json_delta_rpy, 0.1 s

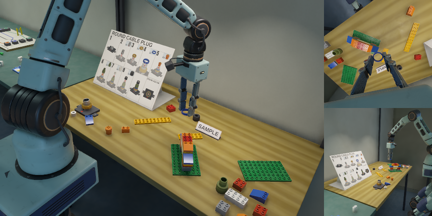R 487 -150 175, 0 0 -100, 33 95 0, 35. Base. Camera -255 -509 661, 73 45 -52, 56 -83 6

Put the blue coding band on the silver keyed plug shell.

{"arm": {"position": {"x": 0.1, "y": 23.2, "z": 2.9}, "rotation": {"roll": -0.1, "pitch": 0.1, "yaw": 0.7}, "grip": 0.22}}
